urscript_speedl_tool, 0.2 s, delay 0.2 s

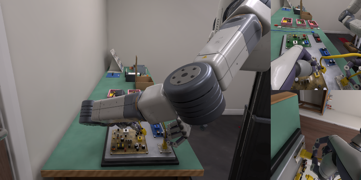R 112 363 559, -88 47 -3, 3 -1 -100, 0, tips 18 34 107, 24 50 107, 7 45 63, -10 43 56, -22 42 51. L 18 346 606, 74 67 8, 7 5 -100, 0, tips 10 -45 124, 20 -45 124, 6 -45 64, -10 -43 57, -22 -41 52. Base. Camera 442, 1 30 95, 100 -3 0

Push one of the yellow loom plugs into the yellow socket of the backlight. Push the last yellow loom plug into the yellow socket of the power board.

speedl(in_tool([0.000, 0.000, 0.000, 0.00, 0.00, 0.00]), a=5) # right
rq_move(254) # right
set_thumb([0.000, 0.000, 0.000]) # right
set_index([0.000, 0.000, 0.000]) # right
set_middle([0.000, 0.000, 0.000]) # right
set_ring([0.000, 0.000, 0.000]) # right
set_little([0.000, 0.000, 0.000]) # right
speedl(in_tool([0.019, -0.003, -0.068, 0.00, 0.00, 0.00]), a=5) # left
rq_move(233) # left
set_thumb([0.000, 0.000, 0.000]) # left
set_index([0.000, 0.000, 0.000]) # left
set_middle([0.000, 0.003, 0.008]) # left
set_ring([-0.002, -0.002, 0.007]) # left
set_little([0.000, 0.001, 0.010]) # left
set_base([0.000, 0.000, 0.00])
